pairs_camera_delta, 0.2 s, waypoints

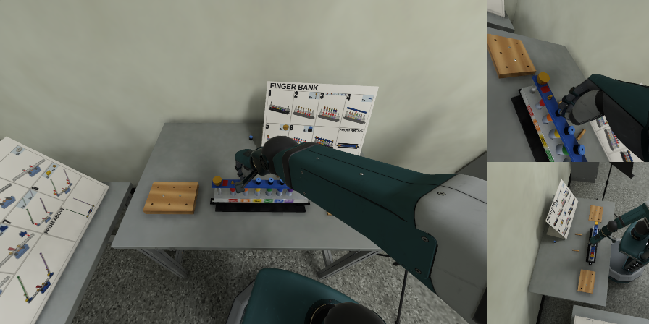R 6 48 575, 0 64 77, -45 -69 57, 0, tips 15 44 122, 24 52 124, 7 57 125. Base. Head 22 50. Camera 1428, 0 -64 -77

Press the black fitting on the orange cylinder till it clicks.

position x=+0 y=+4 z=+5 rotation rx=-0.1 ry=+0.0 rz=-0.1 thumb thumb_x=+2 thumb_y=+15 thumb_z=-6 index index_x=-2 index_y=-6 index_z=-3 middle middle_x=-1 middle_y=-9 middle_z=-5 | base forward=+0 left=+0 turn_left=+0.0
